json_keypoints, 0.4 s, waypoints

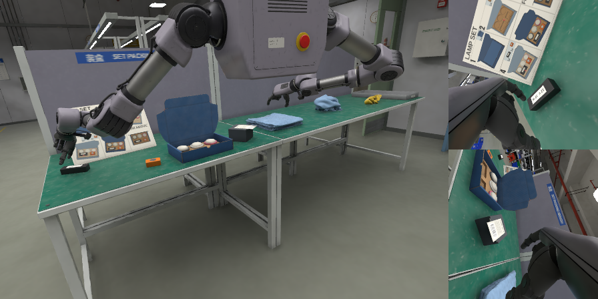R 436 -359 201, 63 -23 -75, 56 80 23, 56, tips 15 -2 124, 25 95 126, 5 43 74, -11 40 66, -27 37 59. L 517 692 89, 2 48 -88, -100 7 2, 50, tips 15 -2 124, 24 -90 126, 5 -43 75, -11 -40 66, -27 -38 60. Base. Camera -631 439 410, 87 -37 -33, -42 -91 -7
{"right": {"points": [361.2, -332.0, 290.5, 415.0, -389.4, 192.3, 457.5, -329.2, 209.5], "thumb": [14.6, -1.8, 124.1], "index": [24.9, 94.7, 125.6], "middle": [5.0, 43.1, 74.0], "ring": [-11.3, 40.3, 66.0], "little": [-27.0, 37.4, 59.1]}, "left": {"points": [515.3, 634.1, 194.5, 482.5, 694.3, 89.9, 552.5, 689.3, 88.7], "thumb": [15.3, -1.6, 124.2], "index": [24.5, -90.4, 125.5], "middle": [5.0, -43.3, 74.5], "ring": [-11.3, -40.2, 66.3], "little": [-27.1, -37.8, 59.8]}, "base": [0.0, 0.0, 0.000]}

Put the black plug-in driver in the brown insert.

{"right": {"points": [360.3, -331.7, 290.4, 413.7, -389.6, 192.1, 456.7, -328.9, 209.4], "thumb": [14.7, -2.4, 124.1], "index": [24.2, 94.9, 125.5], "middle": [5.0, 43.4, 73.5], "ring": [-11.4, 40.3, 65.5], "little": [-27.0, 37.5, 58.5]}, "left": {"points": [514.5, 633.8, 194.4, 482.1, 694.6, 90.1, 552.1, 689.5, 88.9], "thumb": [15.3, -1.7, 124.2], "index": [24.8, -89.6, 125.6], "middle": [5.0, -43.5, 74.6], "ring": [-11.2, -40.2, 66.2], "little": [-26.7, -37.7, 59.9]}, "base": [7.4, 10.7, -0.064]}
